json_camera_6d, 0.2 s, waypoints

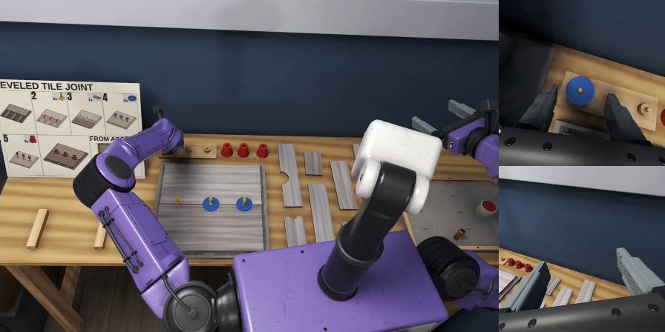R 447 -123 973, -35 -53 77, 90 -41 13, 94. L -257 -74 1295, -13 4 99, 99 -7 13, 65. Base. Camera 1048, 6 -62 -78
{"right": {"position": [0.447, -0.123, 0.973], "rotation": [-0.246, -0.743, -0.622, 0.904, -0.408, 0.130], "gripper": 0.094}, "left": {"position": [-0.257, -0.074, 1.295], "rotation": [-0.079, -0.996, 0.028, 0.988, -0.075, 0.133], "gripper": 0.065}, "base": [0.000, 0.000, 0.000]}

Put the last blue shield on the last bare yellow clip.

{"right": {"position": [0.447, -0.122, 0.972], "rotation": [-0.246, -0.742, -0.623, 0.904, -0.408, 0.130], "gripper": 0.094}, "left": {"position": [-0.260, -0.075, 1.299], "rotation": [-0.083, -0.996, 0.021, 0.987, -0.079, 0.139], "gripper": 0.065}, "base": [0.000, 0.000, 0.000]}
